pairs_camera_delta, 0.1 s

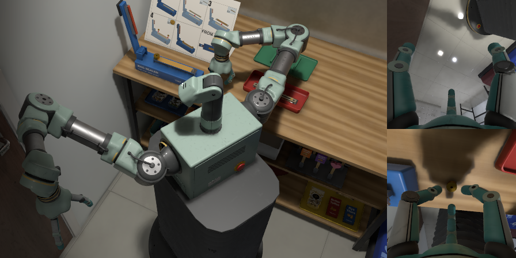R 111 -199 1823, -1 59 80, 65 61 -44, 44, tips 0 -30 147, 26 15 146, -26 15 146. L -375 257 1219, -1 60 80, 82 -45 34, 142, tips 0 82 147, 71 -41 147, -71 -41 147. Camera 2187, 1 -59 -80

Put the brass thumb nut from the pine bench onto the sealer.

R: position x=+0 y=+10 z=+15 rotation rx=+0.2 ry=+0.4 rz=-0.3 grip=+1 thumb thumb_x=+0 thumb_y=+0 thumb_z=+0 index index_x=+0 index_y=+0 index_z=+0 middle middle_x=+0 middle_y=+0 middle_z=+0 | L: position x=+0 y=+0 z=+0 rotation rx=+0.0 ry=+0.0 rz=+0.0
